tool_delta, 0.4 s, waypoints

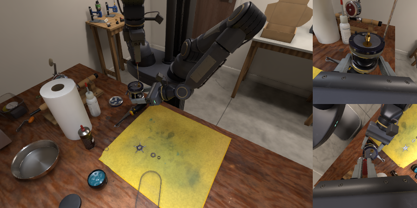R -77 343 634, -1 100 0, 24 0 -97, 11. L -89 522 606, -91 34 25, 27 0 96, 69. Base. Camera 594, 0 69 73, 100 0 0

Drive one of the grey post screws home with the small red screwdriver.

R500498500500500388489 L501500499500501500490 B500500500
